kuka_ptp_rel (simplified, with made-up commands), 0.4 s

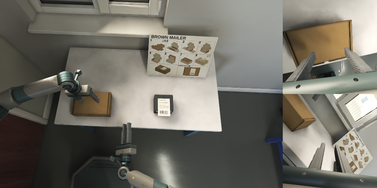R joints -2 49 -64 125 -70 -66 53, 459 -233 914, 99 4 -11, 11 -69 71, 30. L joints 69 19 -81 90 78 -83 69, 593 -2 941, -8 -18 -98, 1 -98 18, 90. Torso joints 829. Base. Camera 289 -321 1969, 33 1 -94, 4 -100 0

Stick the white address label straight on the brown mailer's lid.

R: PTP_REL {A1 -0.24, A2 10.90, A3 -0.31, A4 -1.94, A5 -1.15, A6 1.12, A7 -2.65}
L: PTP_REL {A1 -1.04, A2 0.58, A3 5.68, A4 -6.57, A5 8.40, A6 1.99, A7 -10.22}
